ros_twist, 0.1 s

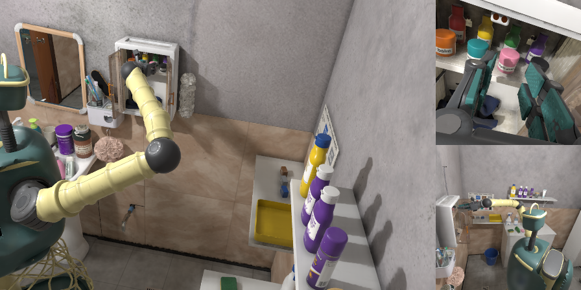R 685 162 1488, 66 70 -26, 73 -68 0, 40. Base. Camera 14 -1268 2110, 52 65 -55, 82 -57 11

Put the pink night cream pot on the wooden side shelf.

twist: {linear: {x: 0.065, y: 0.070, z: -0.002}, angular: {x: 0.00, y: 0.00, z: 0.00}}
gripper: {position: 0.040}
cmd_vel: {linear: {x: 0.000, y: 0.000}, angular: {z: 0.00}}
